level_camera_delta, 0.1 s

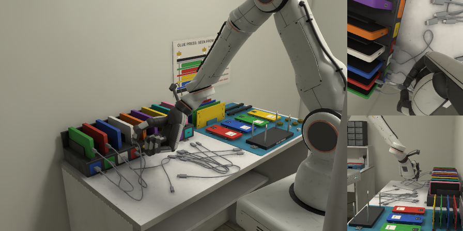R -144 454 1001, -91 15 -38, 11 99 12, 0, tips 24 52 154, 26 81 157, 9 63 93, -14 60 83, -31 58 75. Base. Camera 572, -1 34 94, 100 2 0

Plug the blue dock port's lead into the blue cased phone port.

R485506517499498501500t501503499i501497498m500500500r500500500l501500500
